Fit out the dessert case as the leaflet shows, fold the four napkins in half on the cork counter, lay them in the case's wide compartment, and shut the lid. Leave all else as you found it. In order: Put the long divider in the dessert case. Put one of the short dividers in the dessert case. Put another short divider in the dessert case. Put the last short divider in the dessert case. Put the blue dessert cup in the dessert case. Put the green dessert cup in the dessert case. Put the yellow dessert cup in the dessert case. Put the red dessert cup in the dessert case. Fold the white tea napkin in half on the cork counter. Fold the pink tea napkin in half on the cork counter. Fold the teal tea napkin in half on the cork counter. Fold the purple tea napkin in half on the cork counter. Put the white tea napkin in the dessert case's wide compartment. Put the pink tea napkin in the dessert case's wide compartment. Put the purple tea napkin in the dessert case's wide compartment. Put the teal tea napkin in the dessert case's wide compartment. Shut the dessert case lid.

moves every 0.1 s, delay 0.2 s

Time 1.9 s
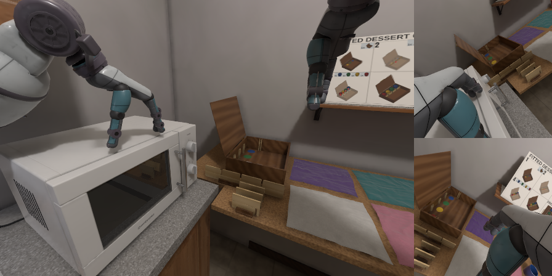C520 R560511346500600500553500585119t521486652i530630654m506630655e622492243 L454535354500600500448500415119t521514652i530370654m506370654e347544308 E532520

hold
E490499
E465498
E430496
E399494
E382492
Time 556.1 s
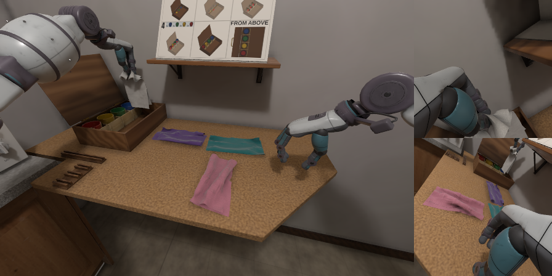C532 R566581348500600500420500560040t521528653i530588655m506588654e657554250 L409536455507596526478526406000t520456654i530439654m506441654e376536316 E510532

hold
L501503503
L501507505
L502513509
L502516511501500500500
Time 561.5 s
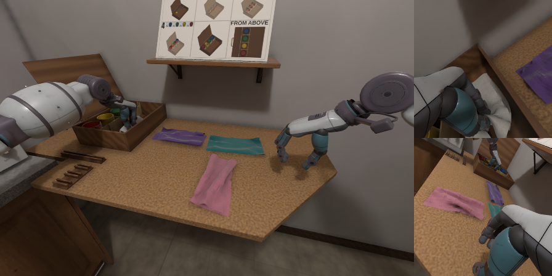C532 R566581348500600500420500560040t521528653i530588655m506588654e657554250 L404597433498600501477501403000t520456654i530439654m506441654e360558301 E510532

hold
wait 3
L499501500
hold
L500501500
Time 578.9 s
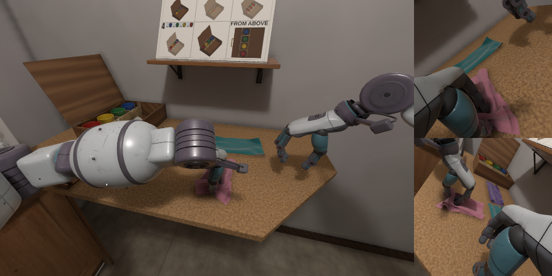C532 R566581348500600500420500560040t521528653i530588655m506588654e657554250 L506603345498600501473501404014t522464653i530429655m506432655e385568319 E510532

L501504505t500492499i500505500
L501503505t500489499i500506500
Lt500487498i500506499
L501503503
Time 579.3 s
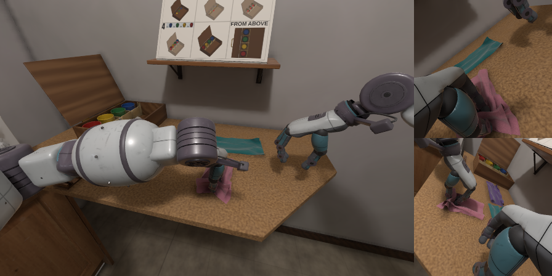C532 R566581348500600500420500560040t521528653i530588655m506588654e657554250 L506603346498600500473500404008t521465655i530434655m506439655e385568319 E510532

Lt500489498
Lt500489499
hold
Lt501492498i500500501m500501499
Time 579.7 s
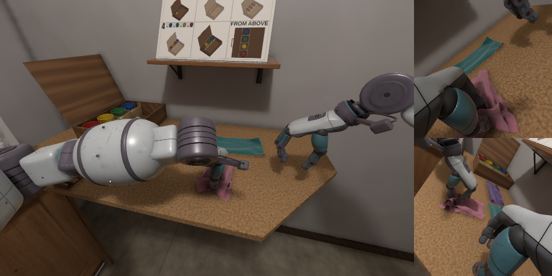C532 R566581348500600500420500560040t521528653i530588655m506588654e657554250 L506602347498600500473500404000t521459655i530438654m506439655e386568319 E510532

Lt501486496i500505499m500503498
Lt502481494i499509497m500505498
Lt502478494i499511496m501505498
hold
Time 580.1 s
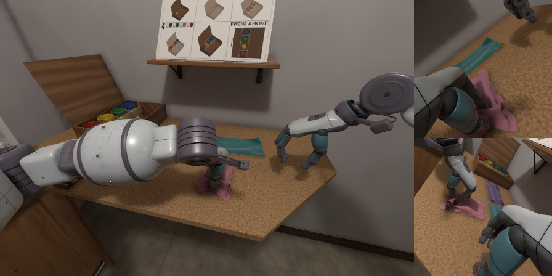C532 R566581348500600500420500560040t521528653i530588655m506588654e657554250 L506602347498600500473500404000t521458655i530438655m506439655e386568319 E510532

Lt502478493
hold
L500501501500500500500
hold
L500500502
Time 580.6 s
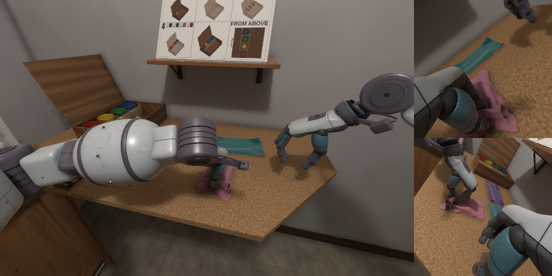C532 R566581348500600500420500560040t521528653i530588655m506588654e657554250 L506602347498600500473500404000t521457655i529439655m506440655e386568319 E510532

L500497502501501499500
L500493502
L500490502
L501488502501500500500
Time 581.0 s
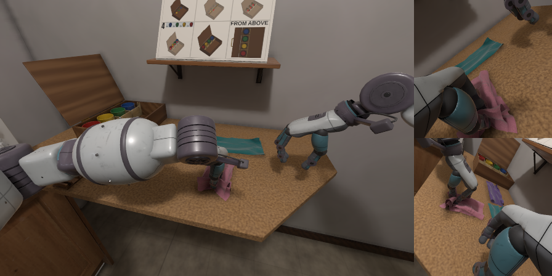C532 R566581348500600500420500560040t521528653i530588655m506588654e657554250 L506602347499600501473500404000t520457655i529439655m506440655e385568319 E510532

L501486503
L501484504
L501482505
L501482506
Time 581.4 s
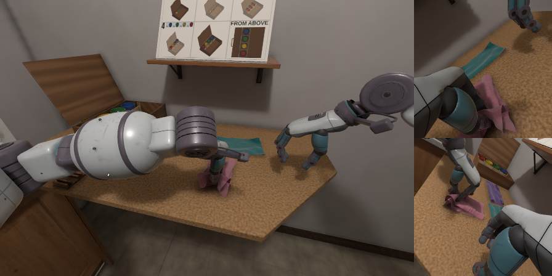C532 R566581348500600500420500560040t521528653i530588655m506588654e657554250 L506597348499600502473501404000t520457655i529439655m506440655e386566319 E510532

L501481507e503487504
L501481507
L502480508
L502479510
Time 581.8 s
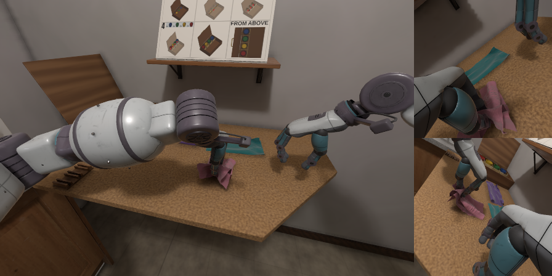C532 R566581348500600500420500560040t521528653i530588655m506588654e657554250 L507589351499600502473501404000t520457655i529439655m506440655e387562321 E510532

L501478512
L501479512
L500486509
L500494503
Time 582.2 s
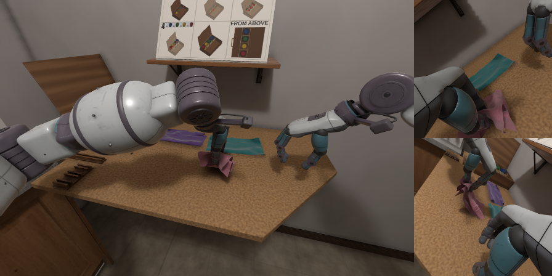C532 R566581348500600500420500560040t521528653i530588655m506588654e657554250 L507580355499600501473501404000t520457655i529439655m506440655e389558323 E510532

hold
L500500500
hold
L500499501
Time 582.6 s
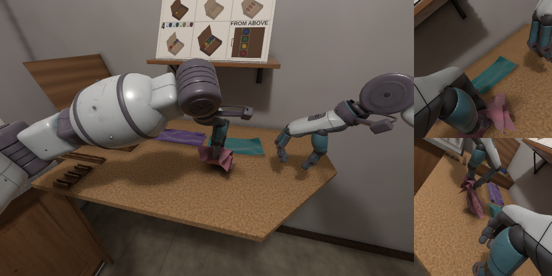C532 R566581348500600500420500560040t521528653i530588655m506588654e657554250 L507578356499600502473501404000t520457655i529439655m506440655e390556323 E510532

L501491504
L501481509e503486503
L499475512
L496475513
L493475512501500500500
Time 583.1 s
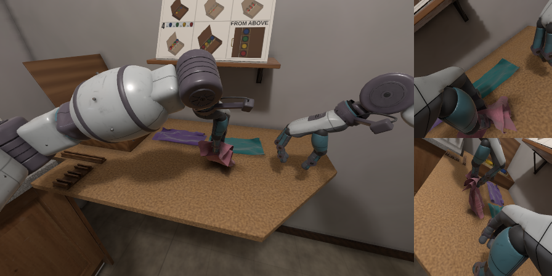C532 R566581348500600500420500560040t521528653i530588655m506588654e657554250 L508574358499600502473501404000t520457655i529439655m506440655e390554324 E510532

L490474512502500499500
L488474512502500499500
L486475512502499499500
L482478512503499499500
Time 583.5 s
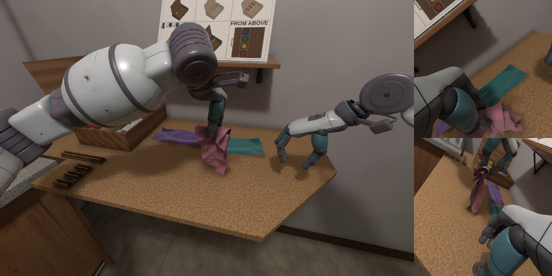C532 R566581348500600500420500560040t521528653i530588655m506588654e657554250 L504562364499600503473503404000t520457655i529439655m506440655e390549324 E510532

L477481512e483492491
L472484511502500499500e477493487
L467486511502500499500e474494484
L465488510502500499500
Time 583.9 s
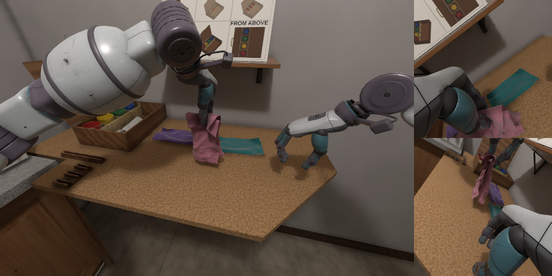C532 R566581348500600500420500560040t521528653i530588655m506588654e657554250 L496553369500600506474506404000t520457655i529439655m506440655e385545322 E510532

L465488510
L466488511501499499500
L466488511502499499500
L465488511
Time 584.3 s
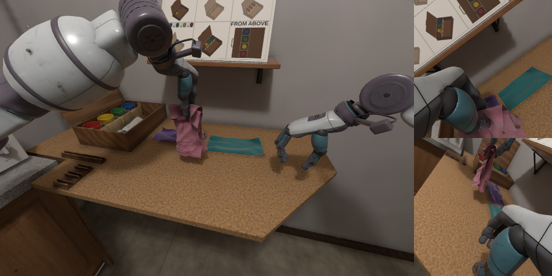C532 R566581348500600500420500560040t521528653i530588655m506588654e658554250 L484549373501600508474508404000t520457655i529439655m506440655e375544315 E510532

L465487511502500500500e478496482
L465488511502500500500e478494481
L465488510502500499500e479498481
L465488511e481499482
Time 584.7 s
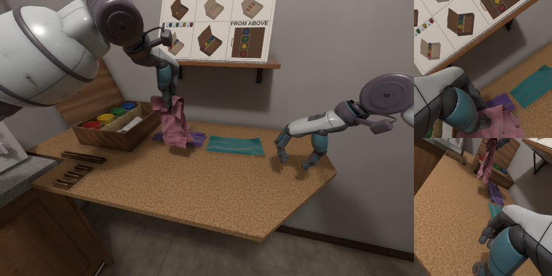C532 R566581348500600500420500560040t521528653i530588655m506588654e657554250 L468543378502599511475511404000t520457655i529439655m506440655e366543308 E510532

L465489512501499499500
L467490515502499500500
L468493517502499500500
L470494520503500499500
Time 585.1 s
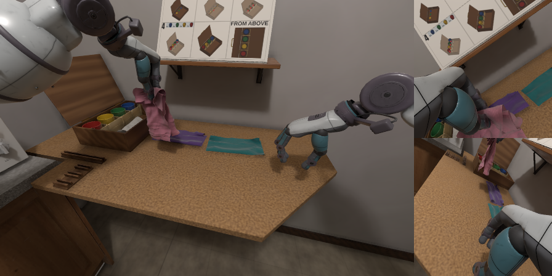C532 R566581348500600500420500560040t521528653i530588655m506588654e657554250 L454539383504599513476513404000t520457655i529439655m506440655e358542301 E510532

L471496523503500499500
L472497525
L472498525502499500500e495498494
L472497525503499499500
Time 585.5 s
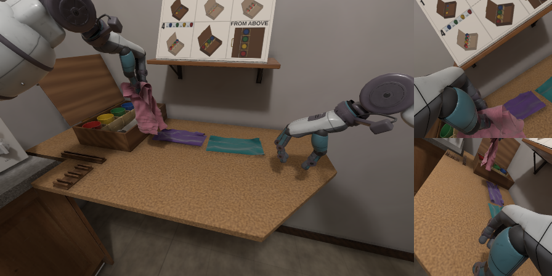C532 R566581348500600500420500560040t521528653i530588655m506588654e658554250 L442536391504599516476517404000t520457655i529438655m506440655e354543296 E510532

L471497525503499499500
L471498525503499500500
L471497525503499500500
L472497525503500500500
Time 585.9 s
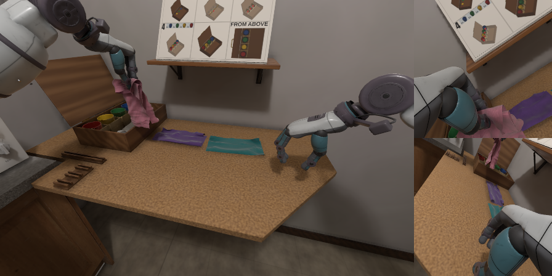C532 R566582348500600500420500560040t521528653i530588655m506588654e657554250 L430536402505598519477519405000t520457655i529438655m506440655e352543294 E510532

L472497525503500499500
L476498526
L480499527502499500500
L488500529502500500500e509496511
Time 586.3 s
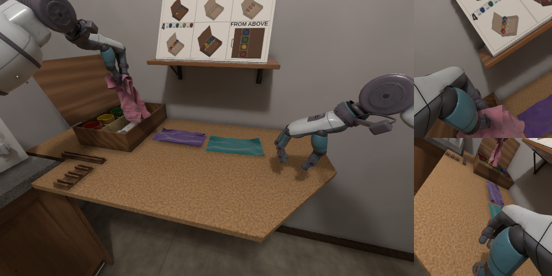C532 R566582348500600500420500560040t521528653i530588655m506588654e657554250 L418534412506597522477523405000t520457655i529438655m506440655e352544294 E510532

L493501530
L496501530
L498501531
L498501531502499500500
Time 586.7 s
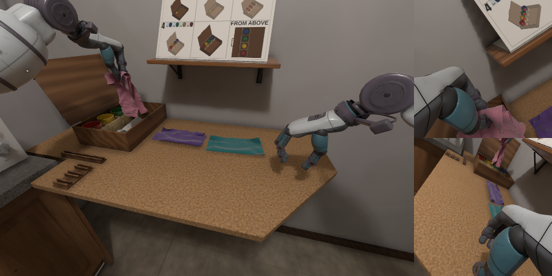C532 R566581348500600500420500560040t521528653i530588655m506588654e657554250 L413534423506597523477524406000t520457655i529438655m506440655e356543298 E510532

L498502531
L497502531
L498501531
L498502531
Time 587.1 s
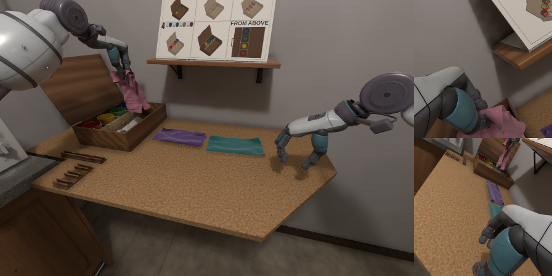C532 R566581348500600500420500560040t521528653i530588655m506588654e657554250 L412535435506597524478525406000t520457655i529438655m506440655e363543306 E510532

L498502530e522493517
L498502530e523491517
L499501528e522491514
L499502522501500500500
